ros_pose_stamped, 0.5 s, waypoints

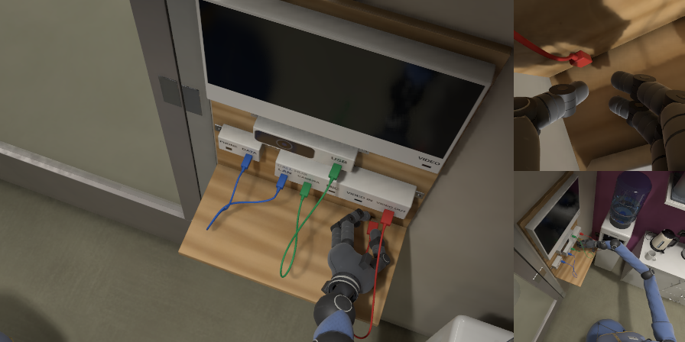R 959 311 61, 42 78 -47, -69 61 40, 23, tips 0 -24 176, 15 22 178, -15 22 178. Base. Camera 677 -167 1398, 4 43 -90, 100 -8 1
pose: {position: {x: 0.9587, y: 0.3113, z: 0.0615}, orientation: {x: -0.258, y: 0.818, z: 0.359, w: 0.369}}
gripper: {position: 0.0232}
thumb: {thumb_x: 0.0000, thumb_y: -0.0236, thumb_z: 0.1763}
index: {index_x: 0.0152, index_y: 0.0220, index_z: 0.1781}
middle: {middle_x: -0.0152, middle_y: 0.0221, middle_z: 0.1778}
base: {forward: 0.0000, left: 0.0000, turn_left: 0.000}

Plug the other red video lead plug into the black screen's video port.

pose: {position: {x: 0.9826, y: 0.3186, z: 0.0251}, orientation: {x: -0.257, y: 0.818, z: 0.358, w: 0.370}}
gripper: {position: 0.0231}
index: {index_x: 0.0152, index_y: 0.0217, index_z: 0.1781}
middle: {middle_x: -0.0152, middle_y: 0.0218, middle_z: 0.1777}
